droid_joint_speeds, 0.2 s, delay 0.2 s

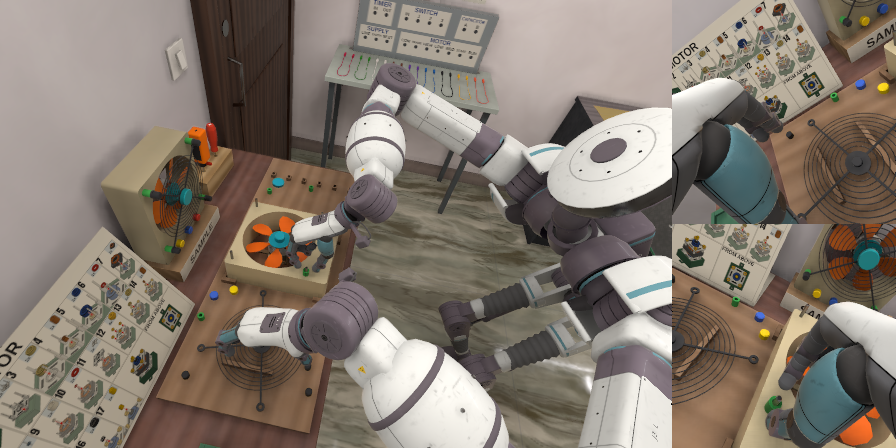R joints 145 40 -100 115 65 -84 101, 759 -69 953, 6 12 -99, 94 -35 1, 12, tips 22 35 153, 23 81 154, 9 54 92. L joints 133 45 -79 94 77 -72 30, 863 164 1017, 0 0 -100, -94 34 0, 119, tips 22 14 152, 30 -130 154, 6 -130 154. Torso joints 270. Base. Camera 860 443 1697, -20 -64 -74, -98 17 11

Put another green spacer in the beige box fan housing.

[0.09, 0.45, -0.02, 0.15, 0.05, 0.07, -0.30, 0.88, -0.001, -0.007, 0.000, 0.000, 0.000, 0.000, 0.000, 0.000, 0.000, 0.00, 0.00, 0.00, -0.01, 0.01, 0.01, -0.01, 0.00, 0.000, 0.000, 0.000, 0.000, 0.000, 0.000, 0.000, 0.000, 0.000, -0.002, 0.000, 0.000, 0.00]
